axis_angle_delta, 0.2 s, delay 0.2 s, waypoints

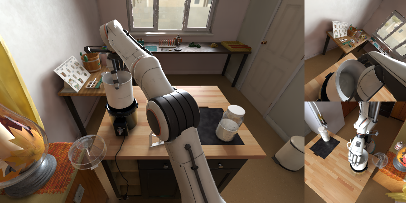R 734 362 1279, -1 0 -100, 97 25 -1, 136, tips 25 -24 171, 31 159 171, 5 156 174, -18 152 171, -40 150 144. Base. Head 0 38. Camera 31 159 1663, 79 0 -62, 0 -100 0

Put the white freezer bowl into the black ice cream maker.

position: -0.1 -0.1 0.1; rotation: -0.50 -0.86 0.01 0.2; thumb: -0.3 3.0 0.6; index: -0.1 -2.4 0.7; middle: 0.1 -1.1 0.1; ring: 0.0 -0.4 0.1; little: 0.0 0.0 0.0
base: 0.0 0.0 0.0
head: -0.7 0.2
